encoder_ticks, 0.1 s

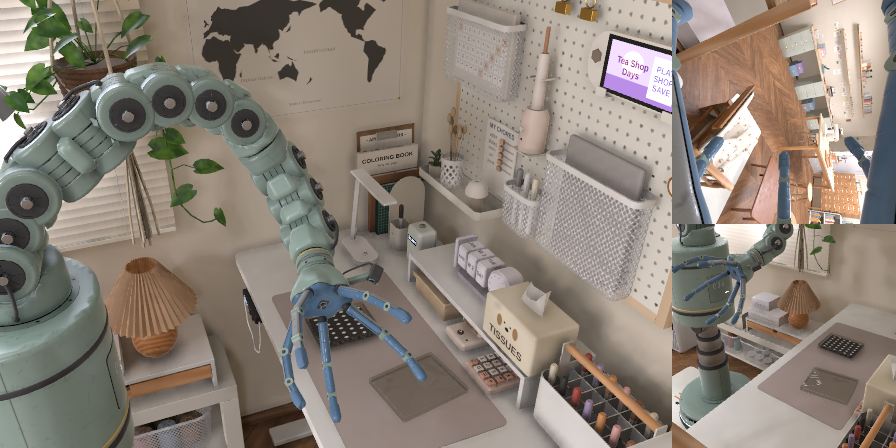R joints 2 19 -2 23 -70 26 -140, 439 -346 366, -17 -94 -30, -95 7 31, 175, tips 0 -134 172, 133 -43 170, 52 72 192, -34 46 199, -85 -28 192. Torso joints 224. Camera 216 -936 973, 31 82 -49, 93 -36 -2
2075,2261,2025,2314,1251,2346,459,175,0,-134,172,133,-43,170,52,72,192,-34,46,199,-85,-28,192,224

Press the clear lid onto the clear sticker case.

2075,2261,2025,2314,1251,2346,459,162,0,-137,169,134,-43,169,52,72,192,-20,26,197,-85,-28,191,224
